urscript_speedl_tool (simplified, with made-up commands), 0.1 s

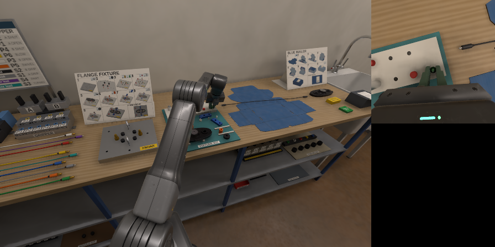R 170 584 886, -5 93 37, 99 0 12, 14. Camera 627, 0 63 77, 100 0 0

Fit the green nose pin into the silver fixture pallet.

speedl(in_tool([0.033, -0.008, -0.095, 0.01, -0.02, 0.00]), a=5)
rq_move(240)
